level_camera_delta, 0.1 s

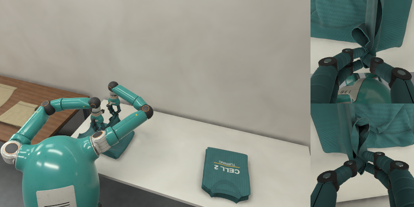R -273 1128 1393, -4 100 3, -91 -5 41, 0, tips 0 -6 146, 12 8 147, -12 9 147. L -354 1130 1204, 0 100 1, 92 1 -40, 0, tips 0 10 145, 12 -4 147, -12 -4 146. Base. Camera 1319, 1 60 80, 100 -2 0

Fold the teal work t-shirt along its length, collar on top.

R505500498500501500500t500517491i500488495m500487494 L503500498500501500500t500486493i500513494m500511495 B500500506
